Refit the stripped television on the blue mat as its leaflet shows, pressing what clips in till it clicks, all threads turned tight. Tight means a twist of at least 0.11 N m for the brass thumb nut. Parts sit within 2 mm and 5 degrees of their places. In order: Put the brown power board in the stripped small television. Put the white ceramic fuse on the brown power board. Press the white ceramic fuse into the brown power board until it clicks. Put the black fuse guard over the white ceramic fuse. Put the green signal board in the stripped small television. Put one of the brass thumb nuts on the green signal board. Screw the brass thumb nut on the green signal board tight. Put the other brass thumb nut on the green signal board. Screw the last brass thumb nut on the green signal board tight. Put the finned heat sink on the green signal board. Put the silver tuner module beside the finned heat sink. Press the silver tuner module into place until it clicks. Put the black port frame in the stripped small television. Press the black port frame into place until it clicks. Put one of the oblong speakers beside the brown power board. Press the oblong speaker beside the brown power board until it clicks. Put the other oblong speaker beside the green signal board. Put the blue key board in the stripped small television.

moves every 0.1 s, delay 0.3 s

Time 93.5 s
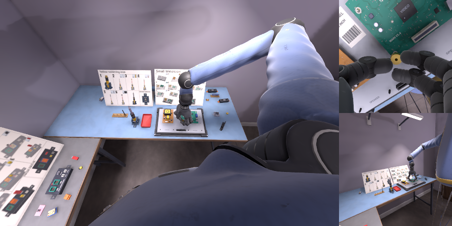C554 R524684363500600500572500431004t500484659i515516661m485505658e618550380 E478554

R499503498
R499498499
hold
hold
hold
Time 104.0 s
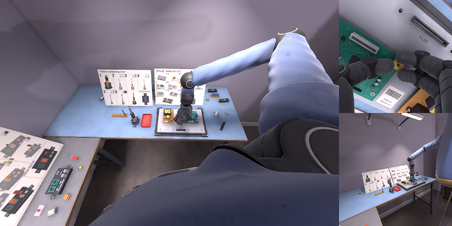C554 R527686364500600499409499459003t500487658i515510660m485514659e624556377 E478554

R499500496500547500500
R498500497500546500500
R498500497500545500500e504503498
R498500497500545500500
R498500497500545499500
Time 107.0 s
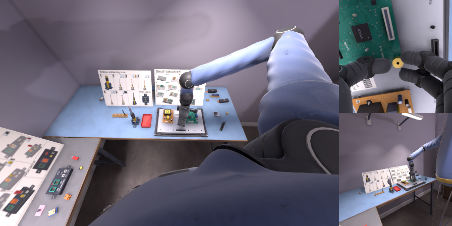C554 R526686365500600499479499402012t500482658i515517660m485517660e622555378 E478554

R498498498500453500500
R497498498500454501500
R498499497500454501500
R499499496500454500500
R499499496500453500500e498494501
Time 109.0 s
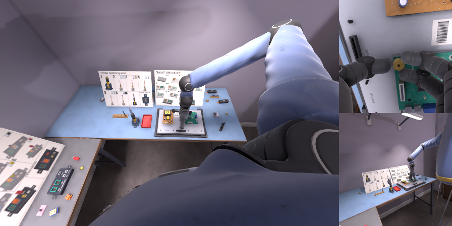C554 R525690363500600500518500598013t500482658i515517661m485517660e617551381 E478554

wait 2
R499498498t500502500i500498500m500498500
Rt500505500i500494500m500495500
Rt500505500i500499500m500499500
Rt500504500i500500499
Rt500503500m500501499
Rt500499500i500497499m500497499
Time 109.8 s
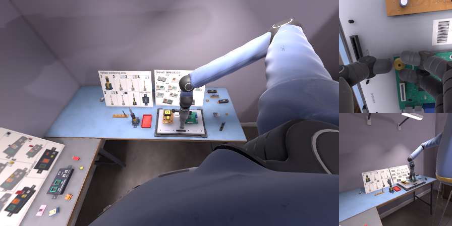C554 R525689363500600500519500598008t500485658i515515661m485516661e617550381 E478554

Rt500500498i500495498m500495498
Rt500502497i500493497m500494497
Rt500504498
R499499498500508500500m500495498
R499499498500520500500i500497499
R498499498500532500500
R498499499501541500500m500495498e503503499
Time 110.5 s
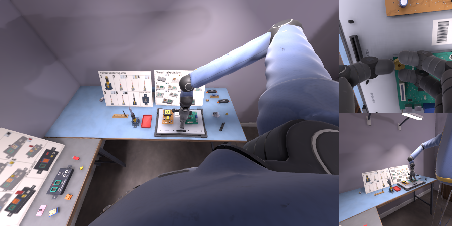C554 R525689363500600500519500598004t500488657i515513659m485515660e617550381 E478554

R498499499501546499500i500496499
R498499499500547499500
R499499500500547500500t500502499i500497499m500496499e505504497
R499499500501548500500t500501500m500497499
R500499499501548499500
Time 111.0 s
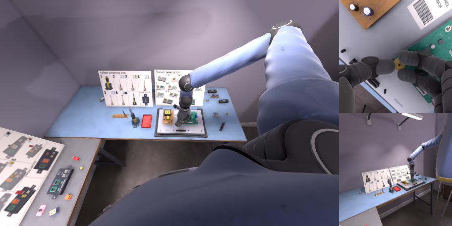C554 R524689363500600500573500568003t500488657i515513660m485514660e617552381 E478554

R500499499500548499500e505506498
R500500499500547500500
R500500500501547500500e504503497
R501499499501547499500
R500500499500547499500
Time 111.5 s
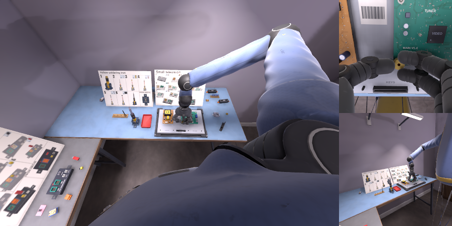C554 R524689364500600500599500484003t500488658i515512660m485514660e618554380 E478554

R501500499500548500500
R501499499501548500500e507504496
R501500498501547499500
R501500498500547499500
R501499498500547500500e507505495
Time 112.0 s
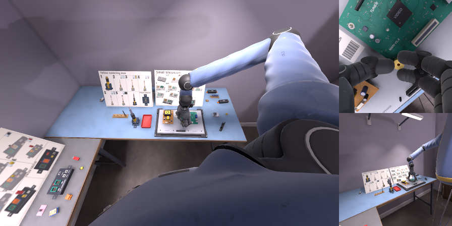C554 R525689365500600500548500412003t500487658i515512659m485513660e621557379 E478554

R501500498500547500500
R501500498500547500500e504503496
R501500497500547499500
R500500497500547499500
R500500497501548499500e506506497
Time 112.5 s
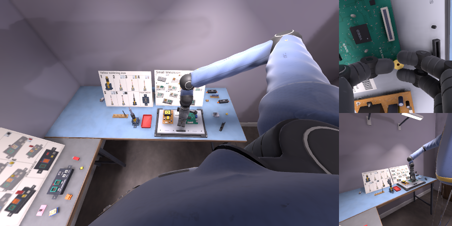C554 R526689365500600499461499408003t500487658i515511659m485513660e623559377 E478554

R500500496501548500500
R500500496500547500500e505504496
R500500496500547499500e502502499
R499500496500547499500e503505498
R499500496500547500500e506505496
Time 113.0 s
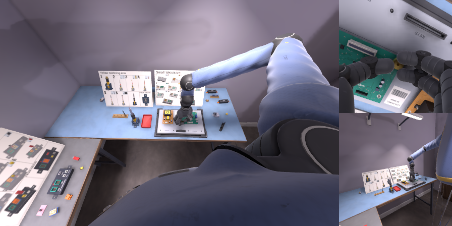C554 R527689364500600500403500474003t500487658i515511659m485513659e625561376 E478554

R499500496501546500500e505504497
R498500496501545499500e502506499
R498500497500545499500e502505499
R497500497500545500500
R498500497500538500500
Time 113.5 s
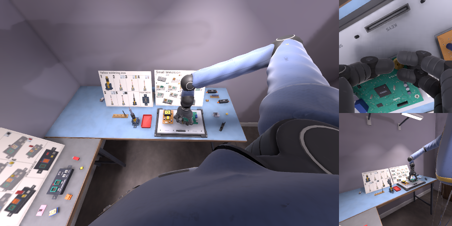C554 R526689363499600500420499560003t500487658i515511659m485513660e625562376 E478554

R499500498500521500500
R499500498
Re500497500
hold
hold
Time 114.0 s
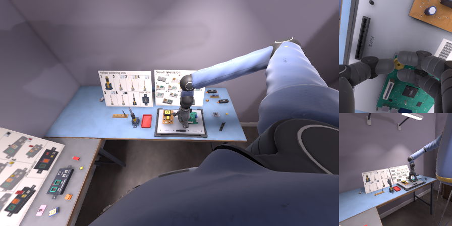C554 R526689363499600500477500597003t500487658i515512659m485514660e625564376 E478554

R499497498500497500500i500499500
R500495498500491500500t500499499i500501500m500499499
R500495499500476500500t500495500i500504501m500502500
R500497500500461500500t500493501i500505501m500504500
R500498500500455500500t500495501i500504501e502497499
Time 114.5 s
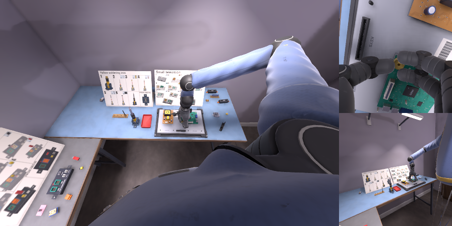C554 R526689362500600500475500597003t500488658i515512659m485514660e625563376 E478554

R500498501500453500500m500505501
R499498501500452501500e503496498
R499499500500453501500i500501500m500504501
R500499501500454500500m500500501
R500499501500454500500m500499500e501496500
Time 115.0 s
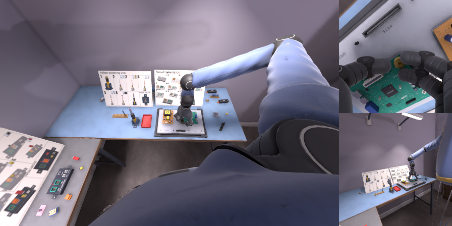C554 R527688363500600500419500559012t500482658i515516660m485515659e625562376 E478554

R500499501500454500500
R499498501500453500500
R498499501500453500500e500497501
R498499501500454500500
R498499500500454500500e500497501
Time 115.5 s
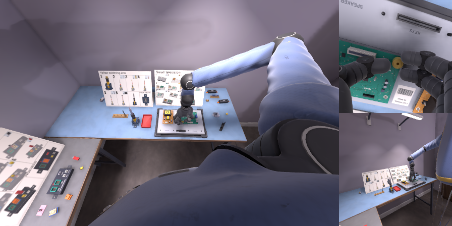C554 R527688364500600499404500472014t500481659i515517660m485518660e624560377 E478554

R498498500500454501500
R497498500500454501500e500496500
R497499499500454500500
R497499499500454500500e498496502
R498499498500454500500
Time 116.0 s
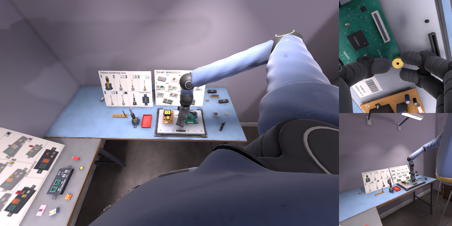C554 R526688365500600499462499407014t500481659i515517660m485518660e623558377 E478554

R498498498500453500500
R498498498500453501500e499497499
R498498498500454501500
R498499497500454500500
R499499496500454500500e500496501
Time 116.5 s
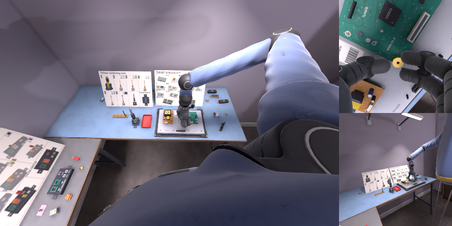C554 R525689365501600500550499413014t500481659i515517660m485518660e620557379 E478554

R499499497500454501500
R499498497500454501500
R500498497500454500500e501496500
R500499497500454500500
R500499497500453500500
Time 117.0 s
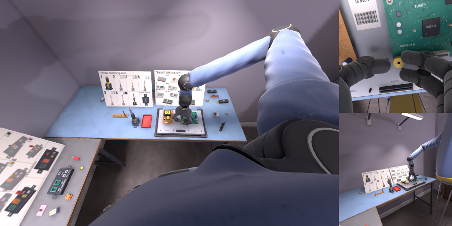C554 R524688364500600500599500485014t500481659i515517660m485517660e619554380 E478554

R501498496500453500500e503496499
R501499497500454500500
R501501498500455500500
R501503498499456500500e503500499
R501502498499469500500
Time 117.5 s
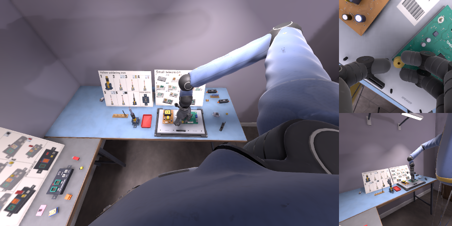C554 R525688363500600501573500568014t500481659i515517660m485517660e618552380 E478554

R500500499500488500500
hold
hold
Rt500502500i500498500m500498500
Rt500505500i500495500m500495500
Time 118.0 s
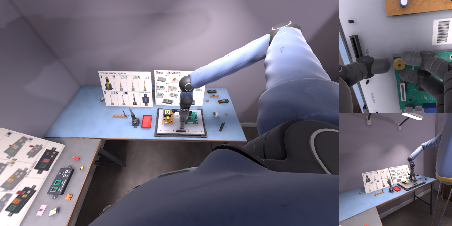C554 R525690362500600500518500598014t500481659i515517660m485517660e618552381 E478554

Ri500495500m500495500
Rt500504500i500495500m500500499
Rt500504500i500494499m500501499
Rt500499500
Rt500499500i500497499
Rt500501498m500497499
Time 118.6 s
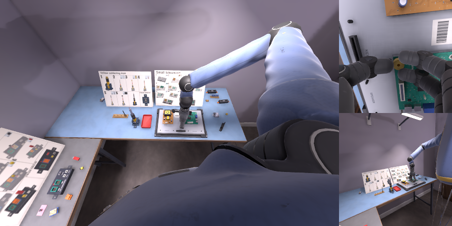C554 R525690363500600500519500598006t500486659i515513661m485515661e618552380 E478554

Rt500504498i500496498m500496499
Rt500505497i500495497m500495498
hold
R499499498500508500500t500504498m500495498
R499499498500520500500e504501499
R499499498501532500500t500502500i500497499m500497499
R498499498501541500500t500501500m500498499
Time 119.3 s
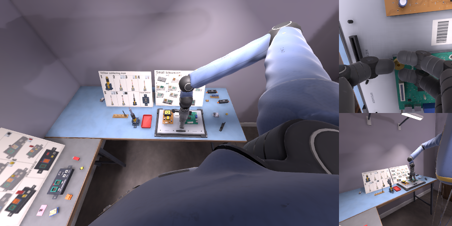C554 R525690363500600500521500598003t500488657i515511660m485515660e618552381 E478554

R498499499500546500500e502503498
R499499499500547500500m500497499
R499499499500547499500
R499500499500547499500
R499500499501547500500e505504498
